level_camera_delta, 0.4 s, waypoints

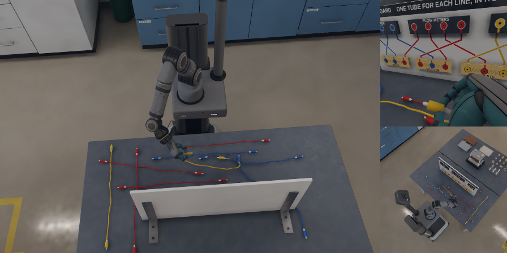R -63 1455 773, 73 68 2, 2 0 -100, 4, tips 14 26 91, 15 46 93, 5 38 52. Base. Camera 1574, -3 84 54, 100 3 0

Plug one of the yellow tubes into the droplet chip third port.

R493496497506508502496t501508497i502491494m500500500
